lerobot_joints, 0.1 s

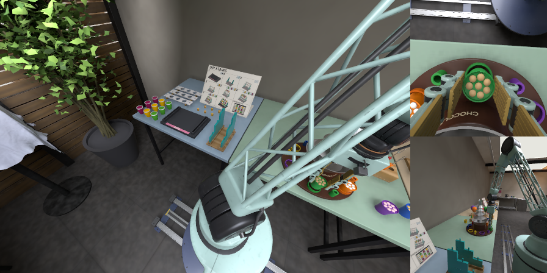R joints 130 24 138 -1 17 -35, -288 -376 841, 0 0 -100, 100 -8 0, 50. Torso joints 14. Base. Camera 21 141 1443, 35 -59 -73, -86 -51 0
{"j1.pos": 130.1, "j2.pos": 24.4, "j3.pos": 138.4, "j4.pos": -0.6, "j5.pos": 17.2, "j6.pos": -35.1, "grip.pos": 28, "t1.pos": 13.9, "forward.pos": 0.0, "left.pos": 0.0, "turn_left.pos": 0.0}

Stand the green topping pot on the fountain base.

{"j1.pos": 130.0, "j2.pos": 25.4, "j3.pos": 138.8, "j4.pos": -0.6, "j5.pos": 15.8, "j6.pos": -35.0, "grip.pos": 27, "t1.pos": 13.8, "forward.pos": 0.0, "left.pos": 0.0, "turn_left.pos": 0.0}
